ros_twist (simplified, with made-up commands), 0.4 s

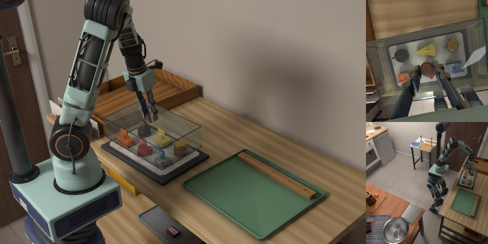R 407 167 169, 18 1 -98, 13 -99 1, 33. Base. Camera -410 -1037 947, 55 68 -49, 76 -65 -5

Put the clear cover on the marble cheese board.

twist: {linear: {x: 0.000, y: 0.001, z: -0.059}, angular: {x: 0.00, y: 0.00, z: 0.00}}
gripper: {position: 0.023}
cmd_vel: {linear: {x: 0.000, y: 0.000}, angular: {z: 0.000}}
